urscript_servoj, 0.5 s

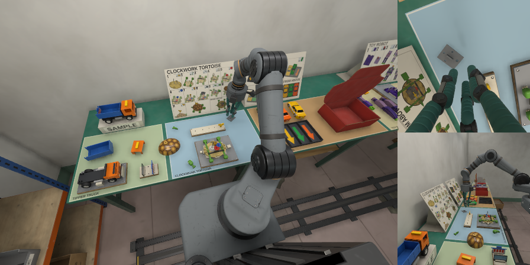R joints 50 -42 46 85 -15 59 -139, 583 -184 75, -1 1 -100, -91 -41 0, 22. Torso joints 743. Base. Head -13 54. Camera 11 152 767, 57 -14 -81, -23 -97 0
servoj([0.8804, -0.7245, 0.8013, 1.4757, -0.2578, 1.0246, -2.4336])
rq_move(211)
set_torso([0.743])
set_base([0.000, 0.000, 0.0000])
set_head([-0.2349, 0.9503])

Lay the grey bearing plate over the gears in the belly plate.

servoj([0.8406, -0.6378, 0.9181, 1.3217, -0.2775, 1.0526, -2.6202])
set_base([0.000, 0.000, 0.0001])
